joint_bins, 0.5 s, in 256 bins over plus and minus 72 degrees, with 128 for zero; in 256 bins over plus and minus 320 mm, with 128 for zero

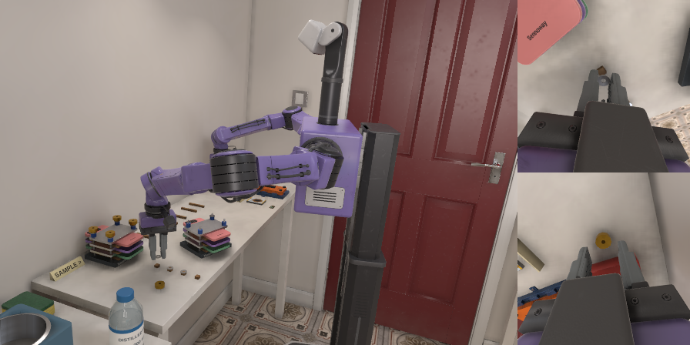R joints 115 73 48 96 -60 -86 -17, 486 -438 54, 0 0 -100, 88 -48 0, 40. L joints 102 56 62 103 -63 -84 11, 499 269 42, 0 0 -100, -85 -52 0, 17. Torso joints 739. Base. Camera 123 1192 566, 11 -96 -27, -99 -13 6

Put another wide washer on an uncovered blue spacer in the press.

128 128 128 128 128 128 128 107 146 125 130 156 142 117 160 36 128 128 128 128
